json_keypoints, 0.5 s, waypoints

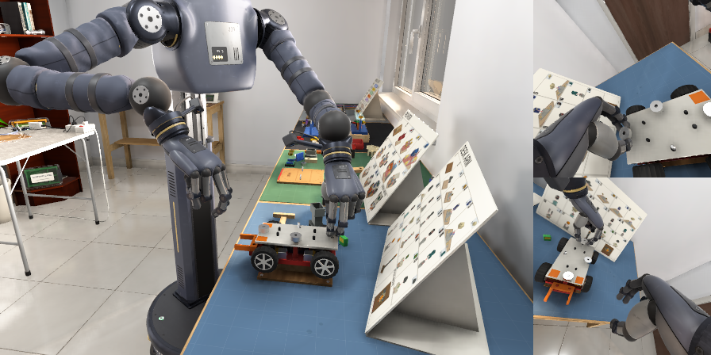R 471 -331 942, 0 0 -100, 97 26 0, 36, tips 15 21 124, 24 72 125, 6 72 125, -10 40 66, -21 40 59. L 598 -106 862, -1 -2 -100, -77 63 -1, 17, tips 14 -28 125, 24 -59 126, 6 -61 125, -10 -43 56, -22 -42 51. Base. Camera 996 -686 1216, -68 66 -33, 70 72 0
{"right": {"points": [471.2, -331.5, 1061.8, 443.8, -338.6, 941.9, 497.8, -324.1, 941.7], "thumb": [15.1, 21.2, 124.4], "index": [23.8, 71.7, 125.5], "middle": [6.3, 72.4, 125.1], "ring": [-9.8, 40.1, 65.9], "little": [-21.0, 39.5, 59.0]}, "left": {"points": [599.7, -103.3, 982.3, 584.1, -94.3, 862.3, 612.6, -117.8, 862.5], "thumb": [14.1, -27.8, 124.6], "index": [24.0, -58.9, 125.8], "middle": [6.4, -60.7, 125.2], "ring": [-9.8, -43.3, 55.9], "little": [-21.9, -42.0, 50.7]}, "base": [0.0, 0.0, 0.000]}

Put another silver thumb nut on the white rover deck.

{"right": {"points": [471.4, -331.1, 1061.7, 444.1, -338.3, 941.8, 497.8, -323.8, 941.6], "thumb": [15.7, 21.3, 124.4], "index": [24.0, 72.5, 125.4], "middle": [6.3, 72.5, 125.1], "ring": [-9.9, 40.0, 65.5], "little": [-21.5, 39.5, 58.3]}, "left": {"points": [599.3, -101.7, 975.3, 583.4, -93.2, 855.1, 613.3, -117.8, 855.6], "thumb": [14.4, -26.3, 124.6], "index": [24.6, -60.7, 126.1], "middle": [6.7, -62.5, 125.0], "ring": [-10.0, -43.1, 55.8], "little": [-21.3, -41.6, 51.0]}}
